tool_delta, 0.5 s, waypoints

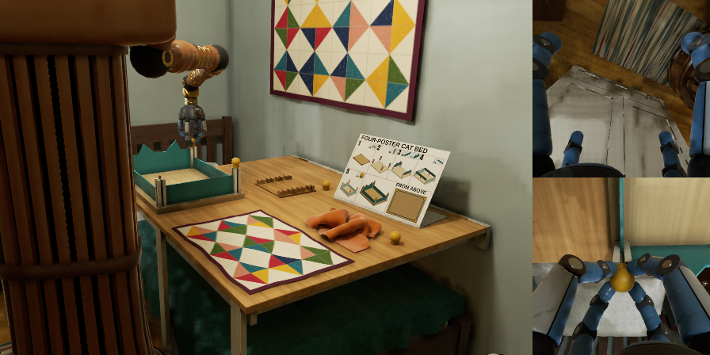R -357 481 2223, 0 100 0, -97 0 23, 28, tips 0 -22 178, 24 0 178, 1 26 178, -24 0 178. L -1023 605 1887, 0 100 0, 98 0 20, 195, tips 0 110 179, 110 0 179, 0 -110 179, -110 0 179. Base. Camera 645, 0 29 96, 100 -2 0

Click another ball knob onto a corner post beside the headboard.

R501500516500500499485t500524486i467500479m500466479r534500478 L501500500500500500500 B500500500
